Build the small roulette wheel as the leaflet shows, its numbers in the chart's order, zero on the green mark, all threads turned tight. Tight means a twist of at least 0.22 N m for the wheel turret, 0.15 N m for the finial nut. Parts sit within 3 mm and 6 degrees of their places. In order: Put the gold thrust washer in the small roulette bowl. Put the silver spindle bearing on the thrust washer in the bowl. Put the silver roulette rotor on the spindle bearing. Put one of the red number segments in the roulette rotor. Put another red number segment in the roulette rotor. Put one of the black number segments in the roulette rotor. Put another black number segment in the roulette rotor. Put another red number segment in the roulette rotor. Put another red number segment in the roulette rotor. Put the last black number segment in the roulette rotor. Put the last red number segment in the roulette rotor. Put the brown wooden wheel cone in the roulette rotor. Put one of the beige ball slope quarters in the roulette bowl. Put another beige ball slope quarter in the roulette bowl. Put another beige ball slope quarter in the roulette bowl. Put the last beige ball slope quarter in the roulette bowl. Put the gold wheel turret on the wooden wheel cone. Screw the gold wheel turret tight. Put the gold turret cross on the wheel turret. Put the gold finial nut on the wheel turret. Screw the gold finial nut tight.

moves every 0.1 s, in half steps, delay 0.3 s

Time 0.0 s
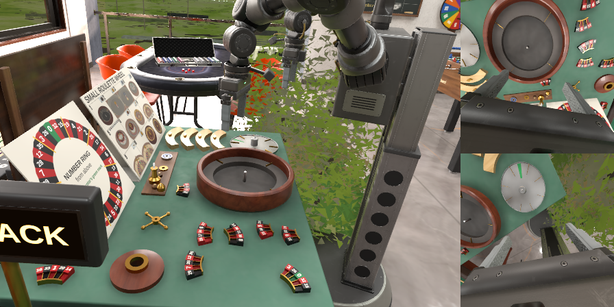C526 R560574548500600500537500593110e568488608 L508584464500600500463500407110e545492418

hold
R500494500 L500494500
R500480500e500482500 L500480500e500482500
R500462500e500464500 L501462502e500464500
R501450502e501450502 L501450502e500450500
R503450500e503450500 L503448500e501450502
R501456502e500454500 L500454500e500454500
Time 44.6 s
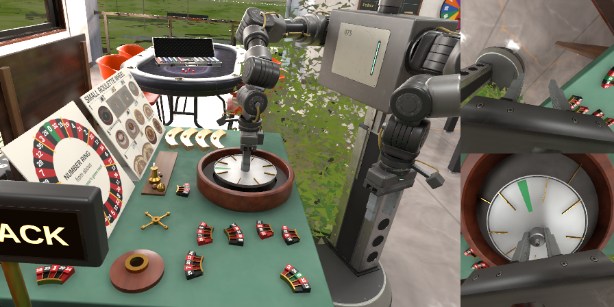C526 R520623471500600500503500600028e522527527 L597616407500600500411500455049e640524372

hold
hold
hold
R500502500
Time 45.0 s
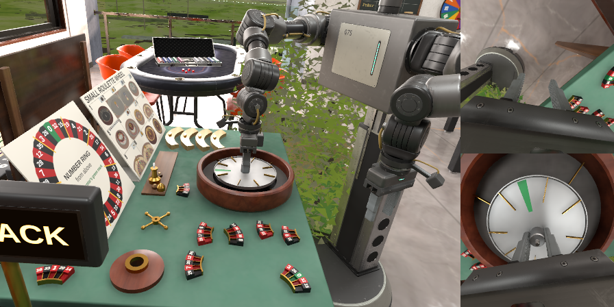C526 R520624471500600500502500600028e523528526 L597616407500600500411500455049e640524372

R500508500
R500514500
R500514500
R501512502
R501508502
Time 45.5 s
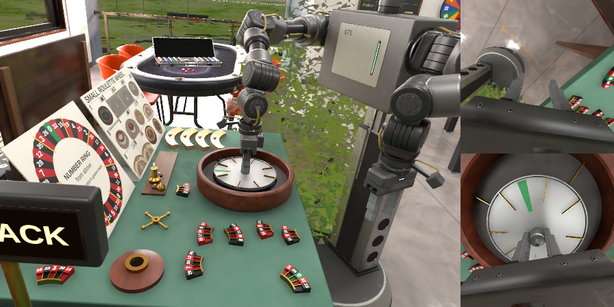C526 R520626471500600500502500600028e523528526 L597616407500600500411500455049e640524372

hold
R500498500
hold
hold
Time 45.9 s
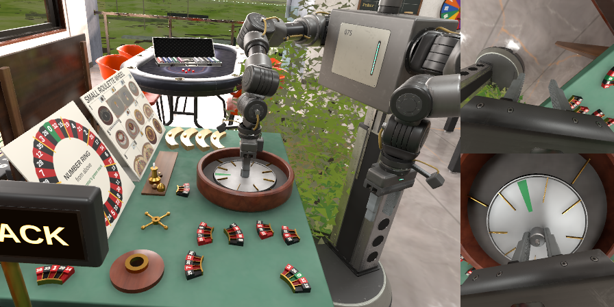C526 R520629471500600500502500600028e523530526 L597616407500600500411500455049e640524372

R500500500500500500513
hold
R501500502
hold
hold
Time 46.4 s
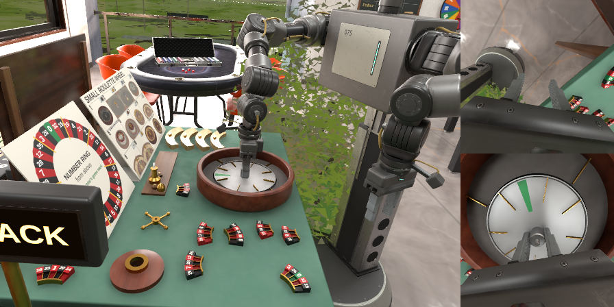C526 R520629471500600500502500600033e524531525 L597616407500600500411500455049e640524372

hold
R500492500 L493500497
R500482500 L484502492
R500464500 L470504482
R500450503 L455506475500498500500
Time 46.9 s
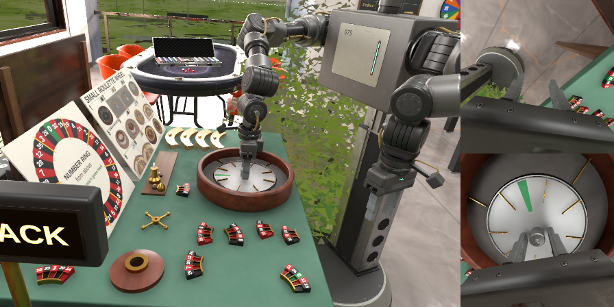C526 R520629471500600500502500600041e523531525 L597616407500600500411500455049e640524372

R494440512 L437508464
R487442524500502500500 L421510455500496500500
R474454546500506500500 L406514447e434494510
R463470566499510498500 L392516442498496501500
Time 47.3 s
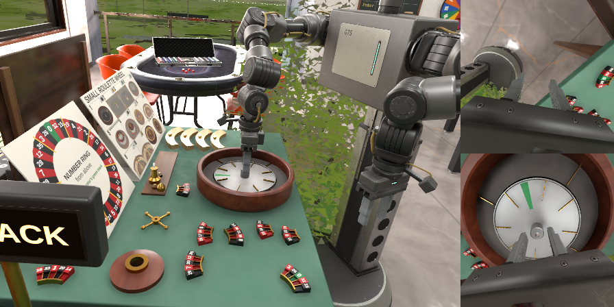C526 R520621471500600500502500600041e523526526 L590617403500600500411500454049e637524372

R448486589500512500500 L387516438498496501500
R441496606502514499500 L389518437498496501500
R436498614502516499500 L397514441
R438500616500516500500 L411512448498498501500
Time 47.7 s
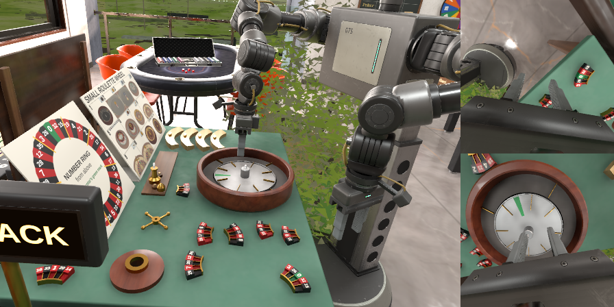C526 R515613481500600500507500600041e517518535 L572620392500600500412501452049e624524374

R436500617500516500500 L428510458498496501500
R436498614500516500500 L442508467e444502528
R442498605500514500500 L459512477e458502520
R450500592500512500500 L474516484e472508515
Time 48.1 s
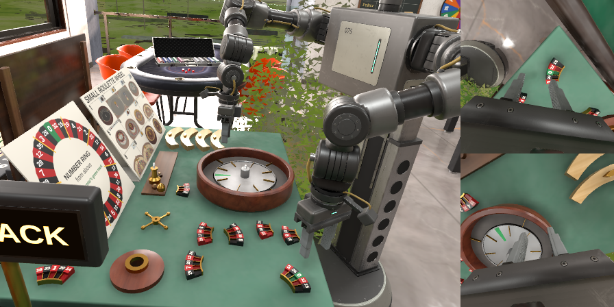C526 R503613503499600500517500598041e507516555 L552623381500600501413501451049e608526379

R461498572502510499500 L490516493e489514508
R467500558502508499500 L498514497
R479498540 L502508499
R486500525500504500500
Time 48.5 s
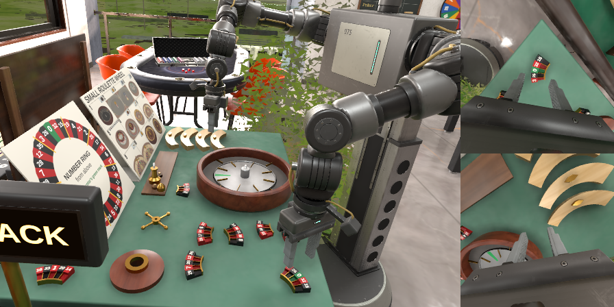C526 R493613521500600499525501597041e503516575 L545625378500600500414500450049e599527384

R494500512
hold
hold
hold
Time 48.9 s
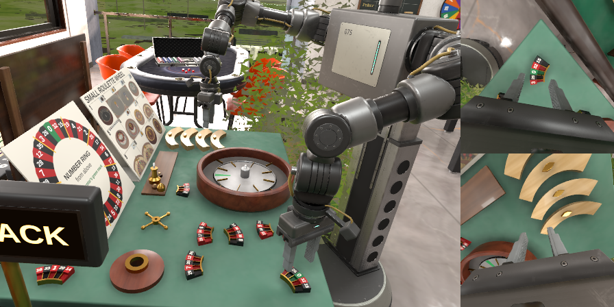C526 R488613530500600500529500596041e503516583 L545627377500600500414500450049e599529384

L500506500
L500514500
L499526498
L498536497
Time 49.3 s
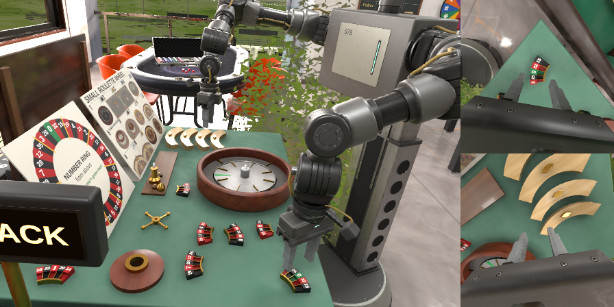C526 R487613531500600500530500595041e503516583 L545627377500600500414500450049e599529384

L499540498
L500536497
L502526499
L500516500
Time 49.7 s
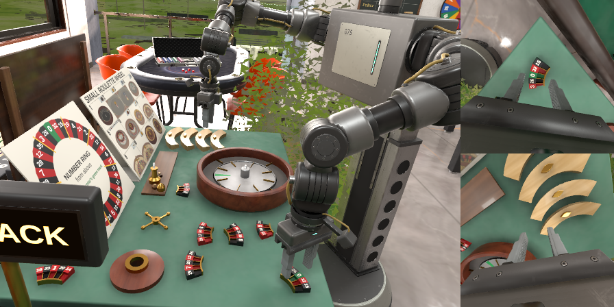C526 R487613531500600500530500595041e503516583 L545633377500600500414500450049e598532385

hold
hold
hold
L500500500500500500460
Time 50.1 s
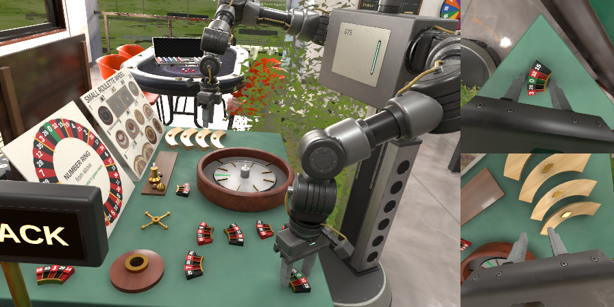C526 R487613531500600500530500595041e503516583 L545638376500600500414500450049e597536385

L500500500500500500460
L500500500500500500460
L500500500500500500460
L500500500500500500490
L501500502500500500490
L501498502500500500490
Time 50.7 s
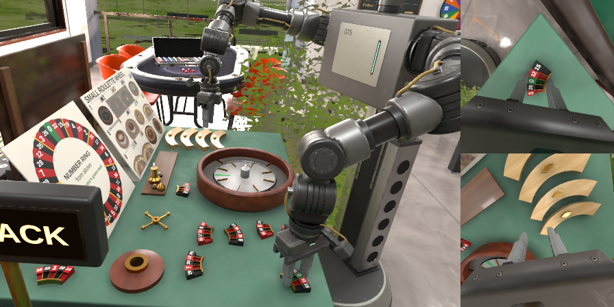C526 R487613531500600500530500595041e503516583 L545638376500600500414500450037e596536386

L500492500
L498482501500502500500
L497464507500508500500
L493448515500516500500
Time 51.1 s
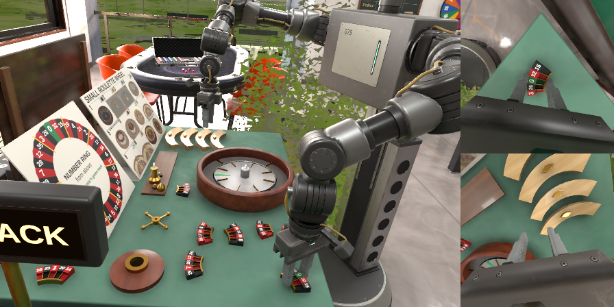C526 R487613531500600500530500595041e503516583 L545638377500600500414500450036e596536385

L486436532500534500500
L479434550500556500500e487446509
L468442572500578500500e472446520
L462454584502592499500e461454528
